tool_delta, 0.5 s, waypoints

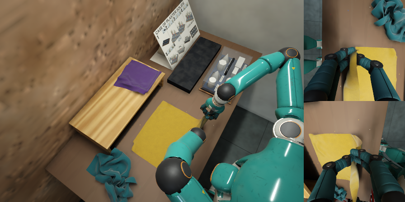R 252 952 479, -13 99 6, 84 14 -53, 0, tips 0 -4 142, 12 -2 144, -12 5 147. L 70 984 232, -33 91 -26, -81 -14 56, 0, tips 0 -1 143, 12 -6 147, -12 -2 147. Base. Camera 1121, -3 86 51, 100 4 0

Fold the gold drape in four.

R499445485497501500500t500518489i500487492m500481490 L511546485504500500500t500480487i500521489m500520488 B500500500
